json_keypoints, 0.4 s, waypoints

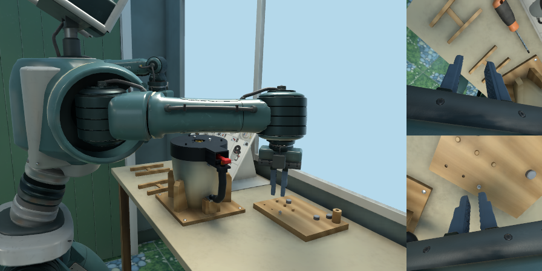R 523 -146 864, 0 0 -100, 71 -71 0, 15. L 347 334 986, 0 1 -100, 59 -81 0, 34. Base. Camera -63 -829 1207, 45 87 -21, 89 -46 1
{"right": {"points": [523.5, -145.6, 983.6, 511.1, -133.4, 863.6, 535.6, -157.9, 863.6]}, "left": {"points": [347.2, 333.4, 1106.3, 363.4, 312.1, 986.1, 331.3, 356.2, 986.4]}, "base": [0.0, 0.0, 0.000]}

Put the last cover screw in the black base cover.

{"right": {"points": [528.3, -152.3, 931.0, 516.6, -140.2, 810.9, 540.9, -164.8, 811.0]}, "left": {"points": [347.2, 333.5, 1106.2, 363.3, 312.2, 986.1, 331.3, 356.3, 986.3]}, "base": [-0.2, -0.1, 0.000]}
